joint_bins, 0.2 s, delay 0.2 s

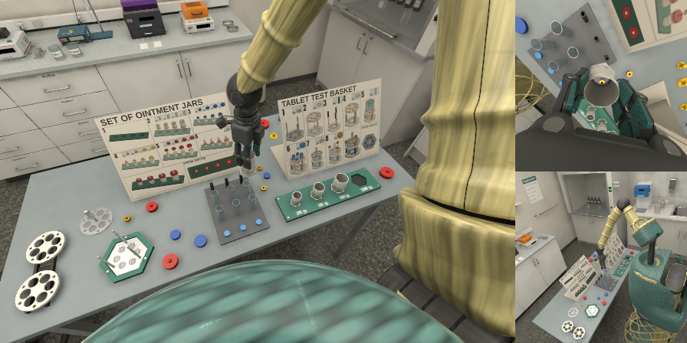R joints 144 13 16 124 -44 -30 1, 598 -163 1061, 0 0 -100, 70 -71 0, 50. Torso joints 760. Base. Head -20 51. Camera 121 -26 1602, 59 -21 -78, -34 -94 0

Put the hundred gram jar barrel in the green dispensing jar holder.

134 141 112 132 120 128 123 91 128 128 128 128 128 128
